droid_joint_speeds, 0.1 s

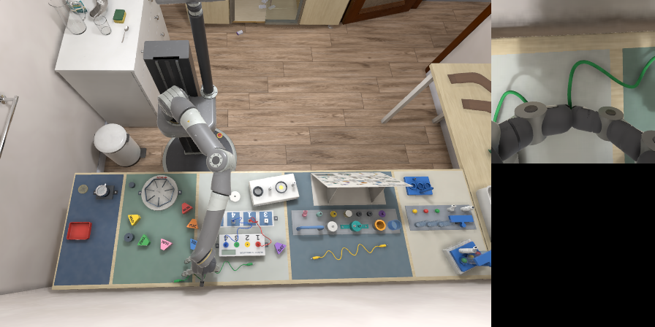R joints -39 83 -66 63 54 67 60, 822 98 831, 25 -9 -96, -14 -99 5, 0, tips 0 -12 158, 30 100 175, 0 6 161, -30 99 175. Torso joints 790. Base. Camera 767 264 2279, -33 5 -94, 6 100 3

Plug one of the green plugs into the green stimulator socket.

[0.01, 0.01, 0.00, -0.01, 0.00, 0.00, 0.00, 1.00, 0.000, 0.000, 0.000, 0.000, 0.000, 0.000, 0.000, 0.000, 0.000, 0.000, 0.000, 0.000, 0.000, 0.000, 0.000, 0.00]
